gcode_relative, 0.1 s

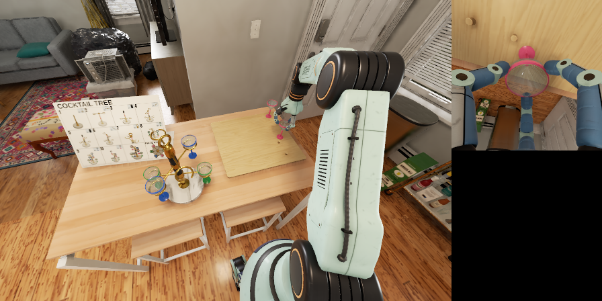R 537 -260 1001, 1 0 -100, 98 -18 1, 53, tips 0 -34 146, 30 17 146, -30 17 146. Base. Head -16 52. Camera 42 189 1550, 59 -17 -79, -27 -96 0

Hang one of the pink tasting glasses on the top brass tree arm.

G91 G1 X0.0 Y0.0 Z5.4 A0.0 B0.0 C0.0 S38.0
